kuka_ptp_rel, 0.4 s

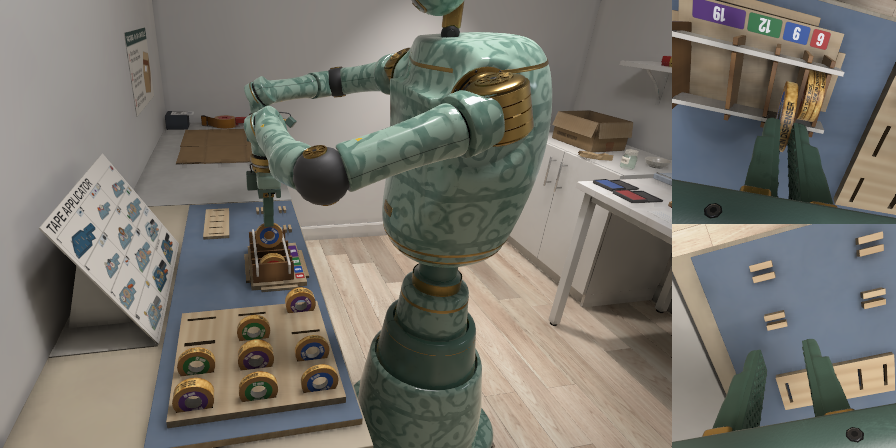R joints 65 66 -67 106 113 -109 71, 430 -365 175, -1 -1 -100, -4 100 -1, 30. L joints 76 11 -83 92 110 -115 121, 428 -2 164, 0 1 -100, -5 100 1, 9. Torso joints 381. Base. Camera 448 947 602, -17 -89 -43, -99 17 4

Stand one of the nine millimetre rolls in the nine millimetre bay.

R: PTP_REL {A1 -0.03, A2 0.05, A3 0.02, A4 0.01, A5 -0.02, A6 0.06, A7 -0.06}
L: PTP_REL {A1 -1.42, A2 -0.65, A3 -0.47, A4 -0.78, A5 -2.08, A6 1.08, A7 -0.64}
L: GRIP(7.4)
